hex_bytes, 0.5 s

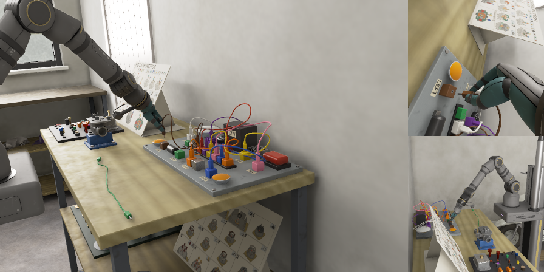R -157 293 1208, 53 85 0, -1 0 100, 1, tips 14 30 104, 13 48 106, 6 38 55. Base. Camera 378, -2 26 96, 100 6 0

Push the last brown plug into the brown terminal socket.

85A7E284278D887847FFB800800800800800800800800800800800800
